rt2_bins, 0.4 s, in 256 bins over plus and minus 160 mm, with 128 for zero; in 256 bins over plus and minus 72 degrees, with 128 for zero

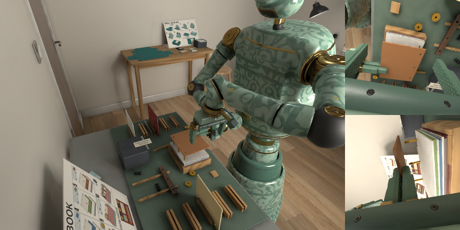R 406 -29 104, 100 0 -4, -4 -1 -100, 3. L 441 111 206, 0 -18 -98, 100 -1 0, 110. Base. Camera 799 627 699, -33 -77 -54, -91 41 -2

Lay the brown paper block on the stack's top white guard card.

0 129 128 121 128 127 127 255 128 128 128 128 128 128 0 128 128 128
